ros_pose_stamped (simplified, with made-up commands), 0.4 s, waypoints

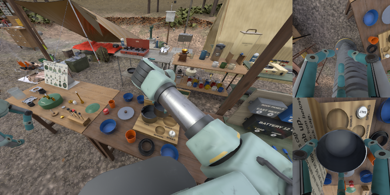R 569 -271 222, 0 0 -100, -38 93 0, 127, tips 0 -72 148, 62 34 148, -61 35 148. L 353 332 463, 0 0 -100, 86 -50 0, 40, tips 0 28 147, 24 -14 147, -24 -14 147. Base. Head -15 42. Camera 108 -19 757, 71 -19 -67, -26 -97 0
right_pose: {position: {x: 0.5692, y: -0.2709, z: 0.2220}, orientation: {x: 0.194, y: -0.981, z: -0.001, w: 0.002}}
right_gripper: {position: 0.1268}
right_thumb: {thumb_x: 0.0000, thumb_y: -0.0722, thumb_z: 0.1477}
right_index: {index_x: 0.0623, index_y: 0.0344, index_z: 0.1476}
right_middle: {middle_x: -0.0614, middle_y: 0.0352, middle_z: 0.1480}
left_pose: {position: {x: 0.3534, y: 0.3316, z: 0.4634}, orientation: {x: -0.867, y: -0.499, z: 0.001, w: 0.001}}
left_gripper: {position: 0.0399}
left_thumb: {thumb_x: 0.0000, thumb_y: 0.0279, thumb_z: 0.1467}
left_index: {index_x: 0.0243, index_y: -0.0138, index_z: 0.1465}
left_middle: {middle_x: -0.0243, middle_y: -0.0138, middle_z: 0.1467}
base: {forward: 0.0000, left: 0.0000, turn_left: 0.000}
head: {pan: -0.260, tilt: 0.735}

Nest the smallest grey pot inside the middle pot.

right_pose: {position: {x: 0.6226, y: -0.1920, z: 0.1986}, orientation: {x: 0.218, y: -0.976, z: 0.000, w: -0.002}}
right_gripper: {position: 0.1119}
right_thumb: {thumb_x: 0.0000, thumb_y: -0.0632, thumb_z: 0.1493}
right_index: {index_x: 0.0483, index_y: 0.0275, index_z: 0.1496}
right_middle: {middle_x: -0.0485, middle_y: 0.0282, middle_z: 0.1503}
left_pose: {position: {x: 0.3533, y: 0.3313, z: 0.4634}, orientation: {x: -0.867, y: -0.499, z: 0.001, w: 0.001}}
left_gripper: {position: 0.0404}
left_thumb: {thumb_x: 0.0000, thumb_y: 0.0275, thumb_z: 0.1467}
left_index: {index_x: 0.0243, index_y: -0.0143, index_z: 0.1471}
left_middle: {middle_x: -0.0245, middle_y: -0.0140, middle_z: 0.1471}
base: {forward: 0.0000, left: -0.0002, turn_left: 0.000}
